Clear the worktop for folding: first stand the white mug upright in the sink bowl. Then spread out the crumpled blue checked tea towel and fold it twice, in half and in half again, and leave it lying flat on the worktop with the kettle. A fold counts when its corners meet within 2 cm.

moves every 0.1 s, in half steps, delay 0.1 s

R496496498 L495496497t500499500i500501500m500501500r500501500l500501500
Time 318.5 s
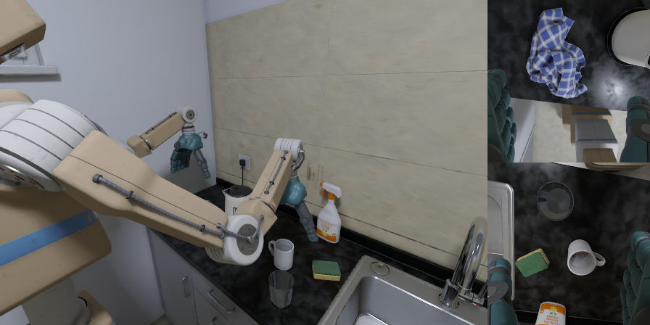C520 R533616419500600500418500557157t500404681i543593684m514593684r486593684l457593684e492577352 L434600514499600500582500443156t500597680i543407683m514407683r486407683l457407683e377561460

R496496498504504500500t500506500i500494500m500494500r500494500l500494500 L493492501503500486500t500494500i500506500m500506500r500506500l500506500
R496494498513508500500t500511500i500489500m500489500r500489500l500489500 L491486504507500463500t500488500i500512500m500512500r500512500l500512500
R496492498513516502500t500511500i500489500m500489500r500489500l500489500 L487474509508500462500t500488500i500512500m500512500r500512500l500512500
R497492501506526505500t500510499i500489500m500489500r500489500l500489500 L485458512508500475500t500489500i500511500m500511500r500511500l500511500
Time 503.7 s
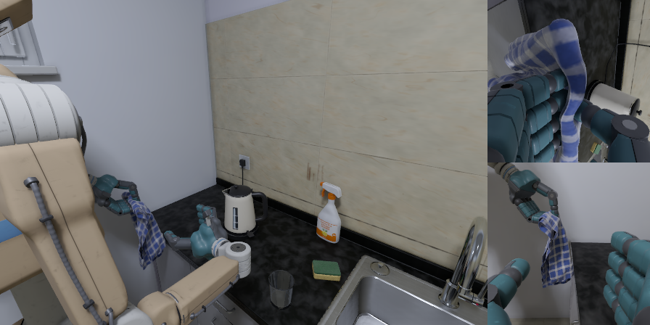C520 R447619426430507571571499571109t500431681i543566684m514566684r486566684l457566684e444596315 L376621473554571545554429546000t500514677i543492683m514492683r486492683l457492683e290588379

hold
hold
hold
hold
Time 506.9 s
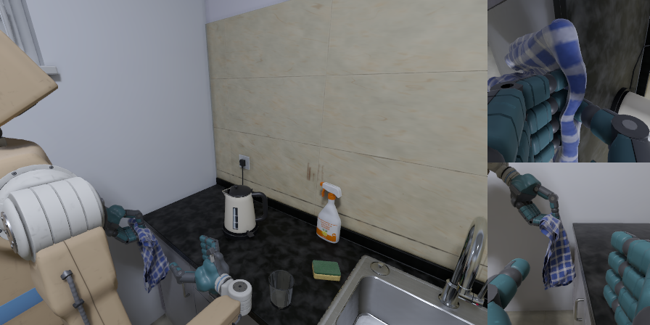C520 R447654426429507571571500571109t500431681i543566684m514566684r486566684l457566684e445631315 L376656473554571545554430546000t500514677i543492683m514492683r486492683l457492683e290622380

hold
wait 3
L504498505501502503500
L513498514499502506500
L525500526497502510500
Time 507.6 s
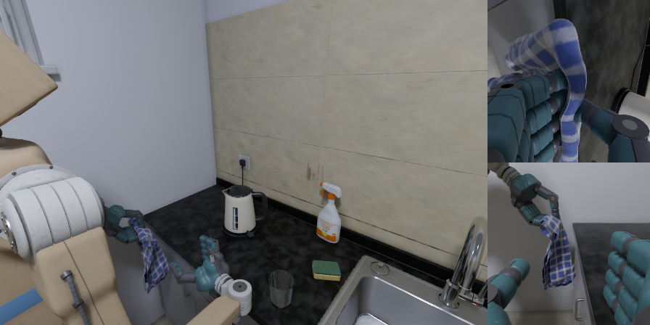C520 R447654426429507571571500571109t500431681i543566684m514566684r486566684l457566684e445631315 L377656474553572545556430545000t500514677i543492683m514492683r486492683l457492683e293624382

L534502535493504514500
L537502537492504516500
L537500537490504515500
L535500536491502513500
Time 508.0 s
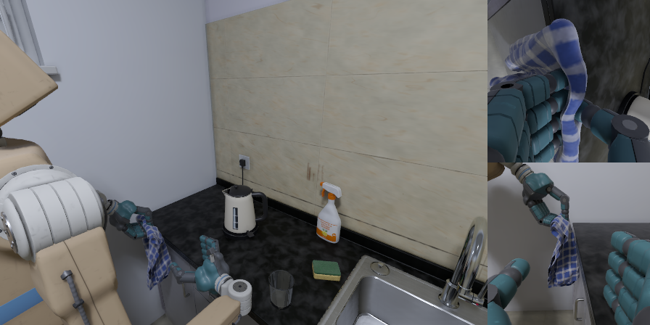C520 R447654426430507571571500571109t500431681i543566684m514566684r486566684l457566684e445631315 L384657482547579539564439547000t500514677i543492683m514492683r486492683l457492683e305629397

L535500538491502513500
L535500536492502512500
L535498536493502510500
L535500533494502508500
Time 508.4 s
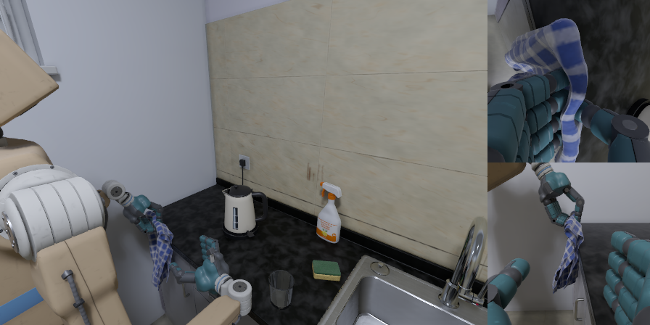C520 R447654426430507571571500571109t500431681i543566684m514566684r486566684l457566684e444631315 L392658491539586533570449550000t500514677i543492683m514492683r486492683l457492683e318630412

L535500533494502508500
L533500532495500506500
L535498533495500504500
L535500533495500504500
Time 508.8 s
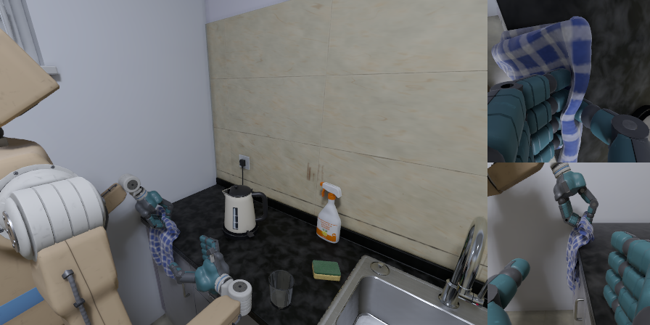C520 R447654426430507571571500571109t500431681i543566684m514566684r486566684l457566684e444631315 L400659499535589528573455552000t500514677i543492683m514492683r486492683l457492683e328628423

L535500533495500504500
L533500532495500506500
L535498533495500506500
L533500532495500504500
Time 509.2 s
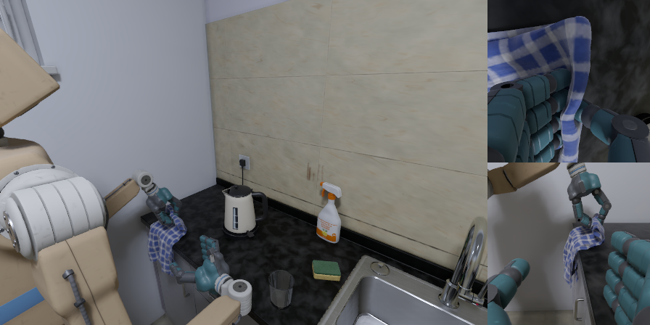C520 R447654426430507571571500571109t500431681i543566684m514566684r486566684l457566684e444631315 L408660507531592524575461553000t500514677i543492683m514492683r486492683l457492683e338624432

L531500532495500504500
L525498526
L518496518499498502500
hold
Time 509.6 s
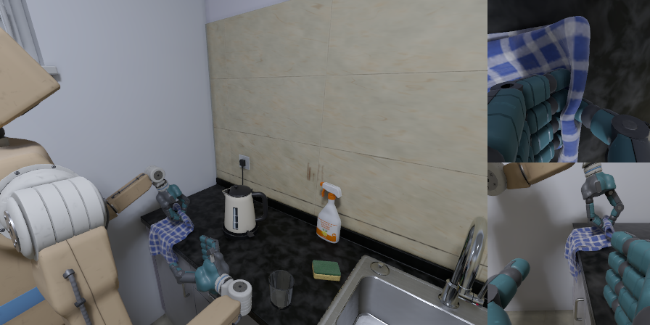C520 R447654426430507571571500571109t500431681i543566684m514566684r486566684l457566684e444631315 L414661513528594520576465555000t500514677i543492683m514492683r486492683l457493683e344620439

L501496498t500481491
L499496497
hold
hold
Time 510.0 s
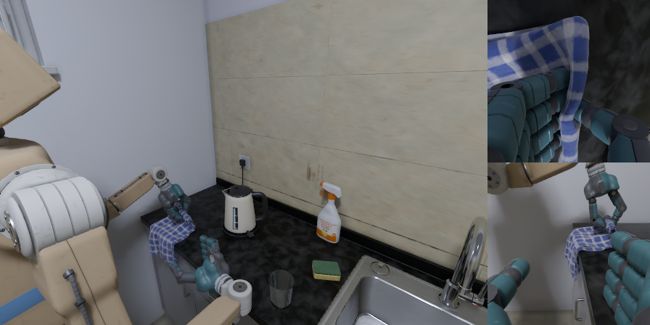C520 R447654426429507571571500571109t500431681i543566684m514566684r486566684l457566684e444631315 L415661514528594521576466555000t500514677i543492683m514492683r486492683l457493683e345620439

hold
L498498499
L497498501
hold
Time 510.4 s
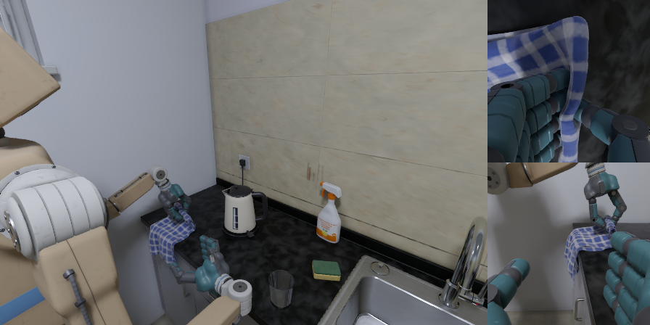C520 R447654426429507571571500571109t500431681i543566684m514566684r486566684l457566684e444631315 L415661514528594521576466555000t500514677i543492683m514492683r486492683l457493683e345620439

hold
hold
hold
hold
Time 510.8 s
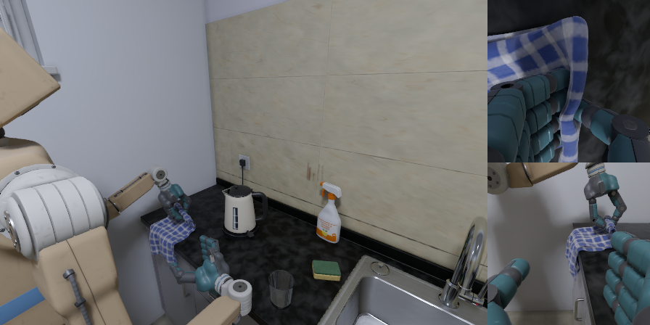C520 R447654426429507571571500571109t500431681i543566684m514566684r486566684l457566684e444631315 L415661514528594521576466555000t500514677i543492683m514492683r486492683l457493683e344620439

hold
hold
hold
hold
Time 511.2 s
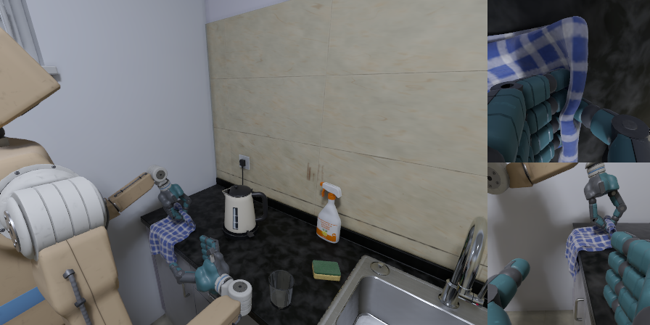C520 R447654426429507571571500571109t500431681i543566684m514566684r486566684l457566684e444631315 L415661514528594521576466555000t500514677i543492683m514492683r486492683l457493683e344620439

hold
hold
hold
hold
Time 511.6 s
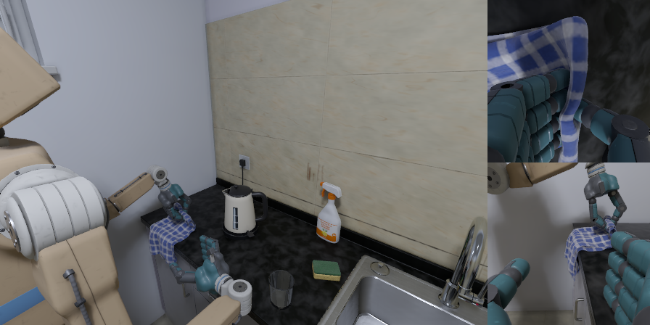C520 R447654426429507571571500571109t500431681i543566684m514566684r486566684l457566684e444631315 L415661514528594521576466555000t500514677i543492683m514492683r486492683l457493683e344620439

hold
hold
L506498505
L514498512499500502500
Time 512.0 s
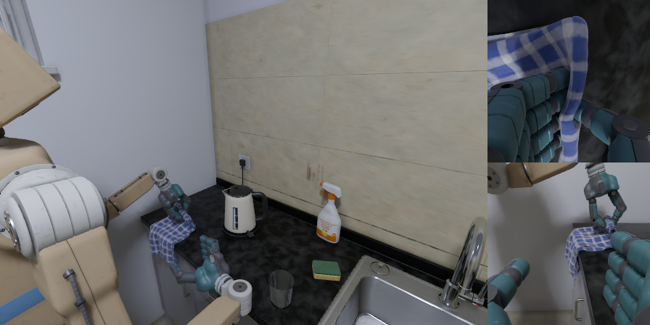C520 R447654426429507571571500571109t500431681i543566684m514566684r486566684l457566684e444631315 L415661514528594521576466555000t500514677i543492683m514492683r486492683l457493683e345620440

L523498521
L528498525499500502500
L528496528498500504500
L527496527
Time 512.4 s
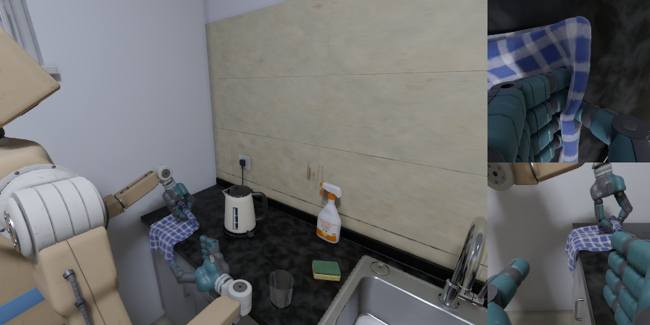C520 R447654426430507571571500571109t500431681i543566684m514566684r486566684l457566684e444631315 L420662519526595519576468556000t500514677i543492683m514492683r486492683l457493683e352615446

L528496528499500502500
L528498525499500502500
L529496526499500502500
L527498527499500502500
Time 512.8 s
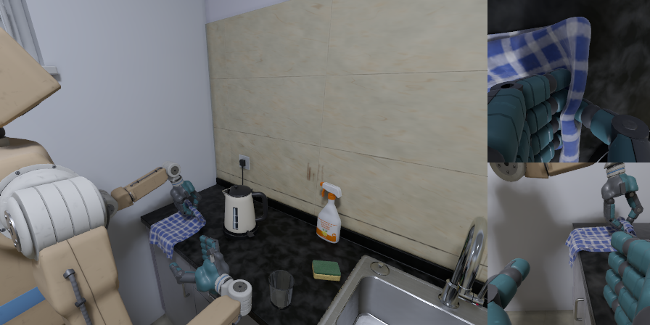C520 R447654426430507571571500571109t500431681i543566684m514566684r486566684l457566684e444631315 L427662526524596518577470556000t500514677i543492683m514492683r486492683l457493683e359607452

L528496528499500502500
L527498527499498502500
L528496528499498502500
L526498524
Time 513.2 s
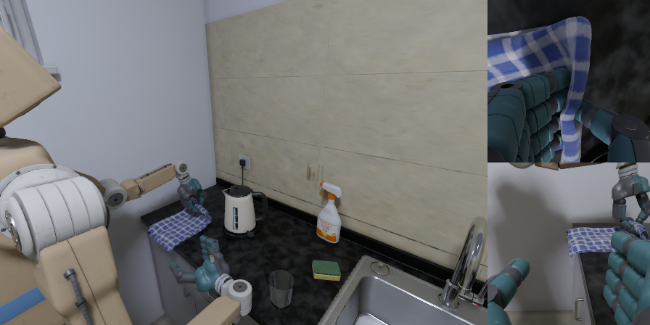C520 R447654426430507571571500571109t500431681i543566684m514566684r486566684l457566684e444631315 L433663533522596516577473557000t500514677i543492683m514492683r486492683l457493683e367597458

L521496520501500503500
L513496514
L506494505
hold
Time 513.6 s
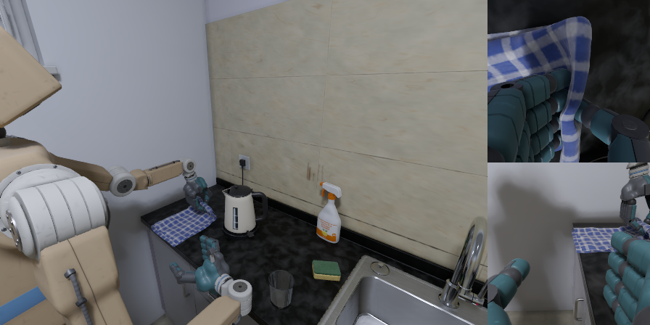C520 R447654426430507571571500571109t500431681i543566684m514566684r486566684l457566684e444631315 L438663538520597515578475558000t500514677i543492683m514492683r486492683l457493683e373588462

hold
hold
hold
L496494494
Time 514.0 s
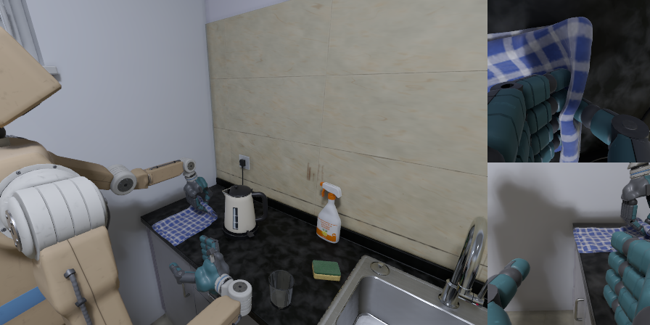C520 R447654426429507571571500571109t500431681i543566684m514566684r486566684l457566684e444631315 L438663538520597516578474558000t500514677i543492683m514492683r486492683l457493683e373588462

hold
L496494494
hold
hold
L491496491496500503500
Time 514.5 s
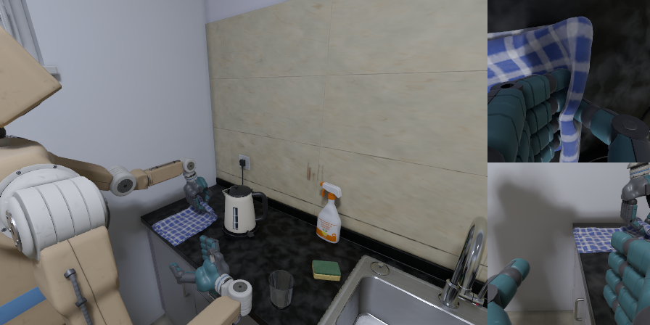C520 R447654426429507571571500571109t500431681i543566684m514566684r486566684l457566684e444631315 L438663537520597516578474558000t500514677i543492683m514492683r486492683l457493683e373589461

L487496486495500506500
L482498482493500510500
L481502479492500512500
L481500479492500512500
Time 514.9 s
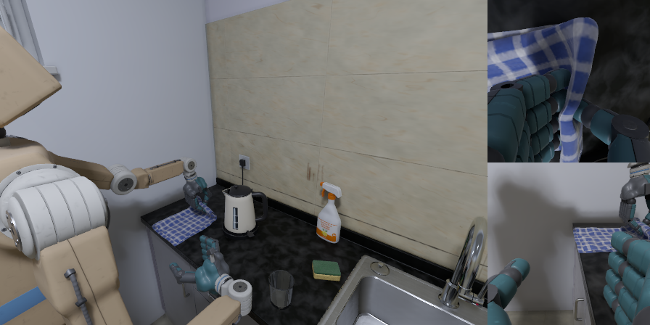C520 R447654426429507571571500571109t500431681i543566684m514566684r486566684l457566684e444631315 L435663535515598512579481559000t500514677i543492683m514492683r486492683l457493683e375587462

L484496483493500510500
L488496487
hold
hold
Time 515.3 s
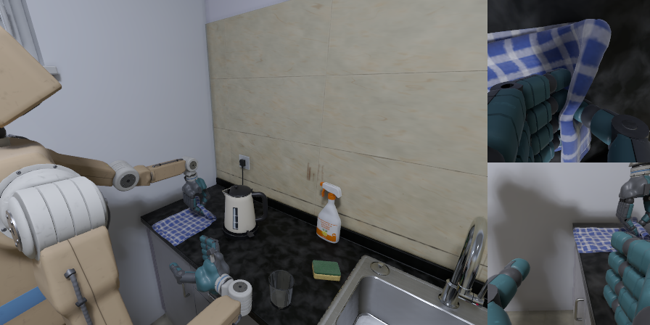C520 R447654426429507571571500571109t500431681i543566684m514566684r486566684l457566684e444631315 L433664533510599508580488559000t500514677i543492683m514492683r486492683l457493683e376585462

hold
hold
L501492498501500498500
L504488502503500495500
L506484505505500494500
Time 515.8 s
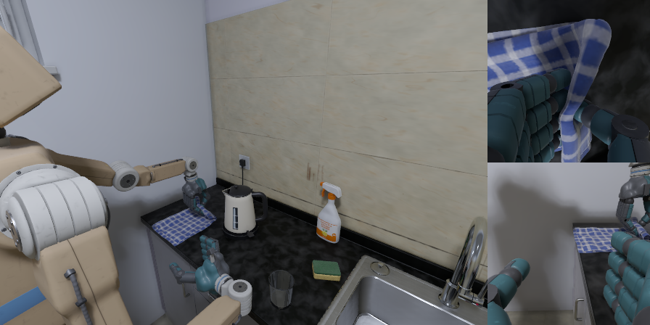C520 R447654426429507571571500571109t500431681i543566684m514566684r486566684l457566684e444631315 L434663533511599508579487559000t500514677i543492683m514492683r486492683l457493683e376585463

L506486505506500492500
L506486505506500492500
L503490504505500496500t500482492l500509496
L502490501502500496500t500490496i500502498m500502498r500502498l500501498
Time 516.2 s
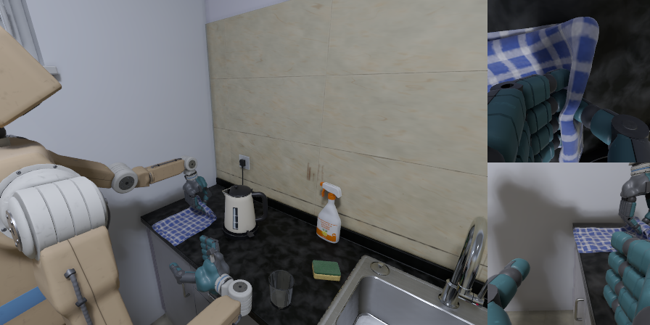C520 R447654426429507571571500571109t500431681i543566684m514566684r486566684l457566684e444631315 L436661535516598512579480559000t500514677i543492683m514492683r486492683l457493683e374587462

Lt500507501i500487500m500487500r500487500l500487500
Lt500519503i500485500m500485500r500485500l500485500
Lt500523504i500484501m500482501r500482501l500484501
Lt500518503i500485501m500484501r500484501l500485501
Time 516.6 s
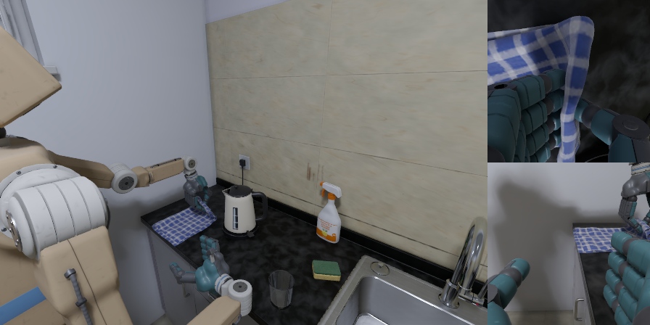C520 R447654426429507571571500571109t500431681i543566684m514566684r486566684l457566684e444631315 L436661536517598512578479559014t500521678i543481683m514481683r486481683l457481683e374587462

Lm500490501r500490501
Lt500504500
Lt500502500m500498500r500498500
hold
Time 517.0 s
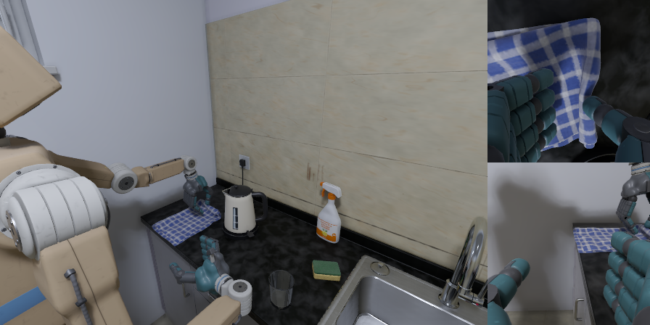C520 R447654426429507571571500571109t500431681i543566684m514566684r486566684l457566684e444631315 L436661536517598512578479559040t500534680i543469684m514469684r486469684l457469684e374587462

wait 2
L497496496
L501496498505500496500
L505494503506498492500
L511496505508498488500
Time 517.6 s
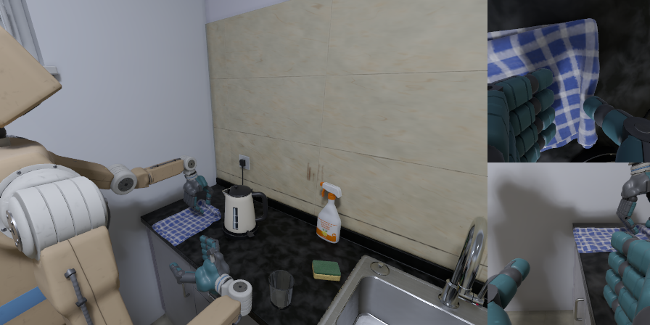C520 R447654426429507571571500571109t500431681i543566684m514566684r486566684l457566684e444631315 L437661537519597515577476558040t500534680i543469684m514469684r486469684l457469684e373589461

L515494510512498486500
L516496508513498484500
L517494511513498484500
L517494511512496486500
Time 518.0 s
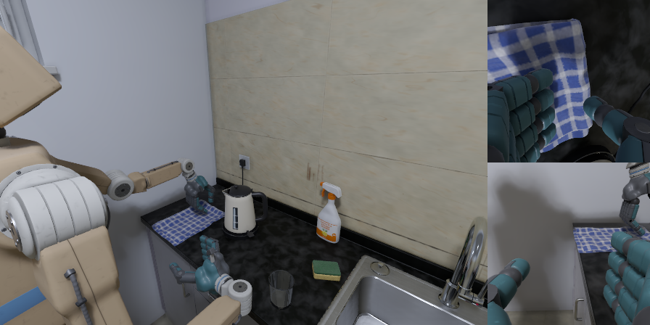C520 R447654426429507571571500571109t500431681i543566684m514566684r486566684l457566684e444631315 L442661540530593524573462557040t500534680i543469684m514469684r486469684l457469684e370594459

L517494511512496486500
L520494514513498484500
L520494517513498484500
L522492518513496484500
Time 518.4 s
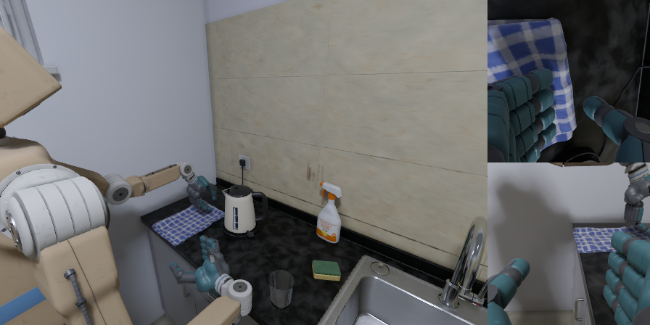C520 R447654426429507571571500571109t500431681i543566684m514566684r486566684l457566684e444631315 L447660544539586533567449554040t500534680i543469684m514469684r486469684l457469684e369597457

L523494516514496482500
L521492515514496482500
L520490514512496486500
L514476512507500490500
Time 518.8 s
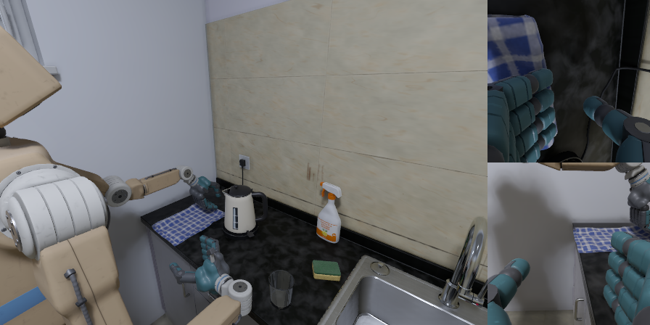C520 R447654426429507571571500571109t500431681i543566684m514566684r486566684l457566684e444631315 L452659548548578541558437551040t500534680i543469684m514469684r486469684l457469684e369598456

L508462506505502496500
L500450500500502500500
L496448494495504504500
L494454495497504505500
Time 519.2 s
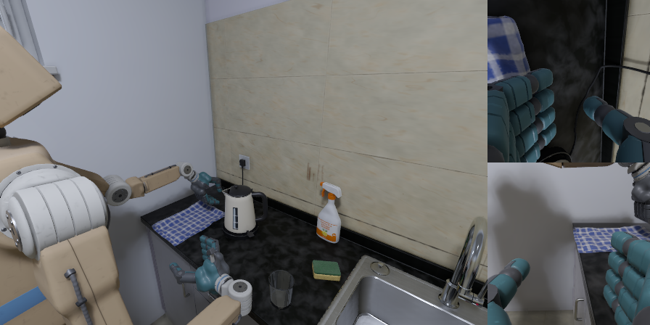C520 R447654426429507571571500571109t500431681i543566684m514566684r486566684l457566684e444631315 L454650549549577541559437550040t500534680i543469684m514469684r486469684l457469684e368597458

L496466495498504504500
L497482496
hold
hold
